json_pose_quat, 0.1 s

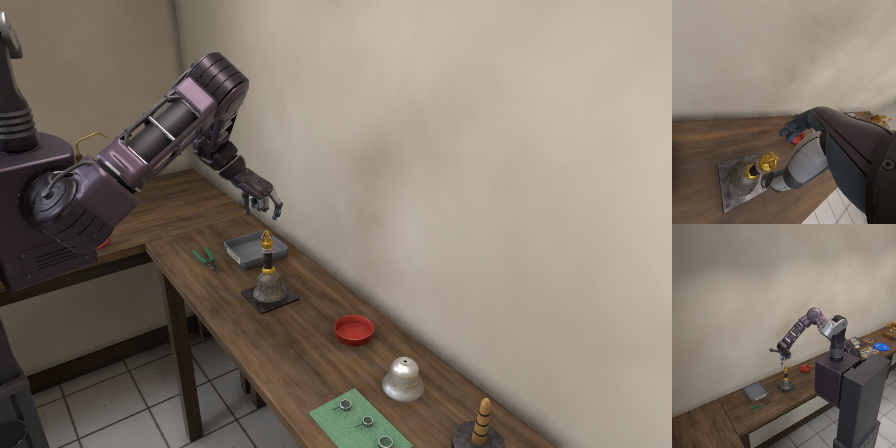R 497 -52 231, 8 6 -99, 56 -83 0, 55, tips 13 5 105, 20 72 106, 5 73 105, -8 34 55, -18 33 50. Base. Camera -146 -967 768, 62 64 -46, 72 -69 1
{"arm": {"position": [0.497, -0.052, 0.231], "rotation": [0.017, -0.955, -0.292, -0.049], "gripper": 0.055, "thumb": [0.013, 0.005, 0.105], "index": [0.020, 0.072, 0.106], "middle": [0.005, 0.073, 0.105], "ring": [-0.008, 0.034, 0.055], "little": [-0.018, 0.033, 0.050]}, "base": [0.000, 0.000, 0.000]}

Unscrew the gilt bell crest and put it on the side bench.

{"arm": {"position": [0.497, -0.061, 0.218], "rotation": [0.009, -0.973, -0.229, -0.024], "thumb": [0.013, 0.005, 0.104]}}
